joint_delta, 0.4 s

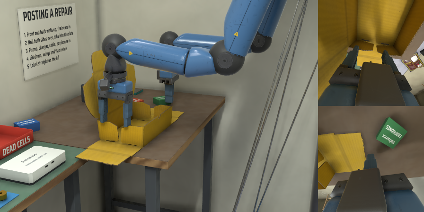R joints -12 9 85 0 -94 11, 480 -129 40, 0 0 -100, 2 -100 0, 0. L joints 7 12 87 0 -98 -100, 514 264 78, 3 0 -100, -100 6 -3, 71. Torso joints 745. Base. Camera -39 1342 492, 34 -89 -29, -93 -36 0

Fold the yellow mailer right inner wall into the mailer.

R494512438500548506500 L501505466499513500502 T499 B500500500
